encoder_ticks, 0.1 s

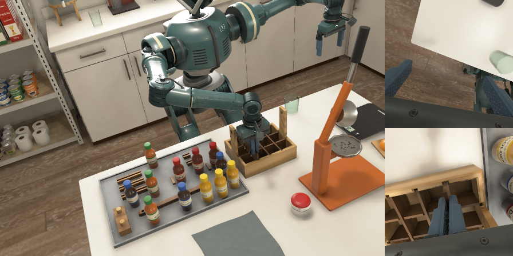R joints 94 24 -107 84 -84 75 68, 510 -97 844, 0 0 -100, -16 -99 0, 4. L joints 5 95 10 111 101 -101 23, 345 443 999, 0 0 -100, 0 -100 0, 110. Torso joints 334. Base. Camera 1293 -668 1720, -73 32 -61, 50 85 -15
3121,2318,833,3001,1088,2905,2819,4,2105,3134,2157,3314,3192,893,2305,110,334,0,0,2048

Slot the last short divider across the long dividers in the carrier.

3091,2313,819,2994,1061,2873,2824,0,2106,3133,2156,3314,3191,892,2305,110,334,0,0,2048
